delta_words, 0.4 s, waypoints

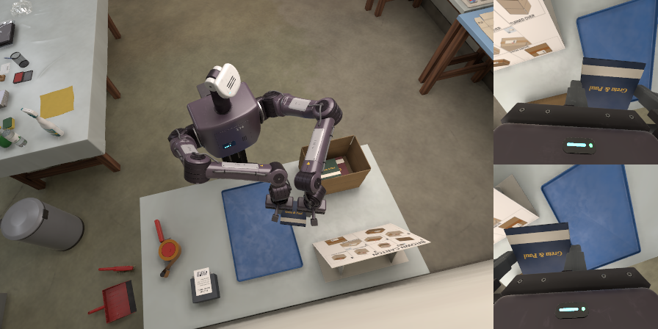R 22 1195 365, -1 100 -7, -99 0 15, 0. L 148 1194 347, -2 100 -7, -99 -1 14, 0. Base. Camera 1492, -9 89 45, 99 10 0

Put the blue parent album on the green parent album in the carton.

R right 3 up 2 near 1 tipright 1 L left 7 up 1 tipleft 1 B468549560
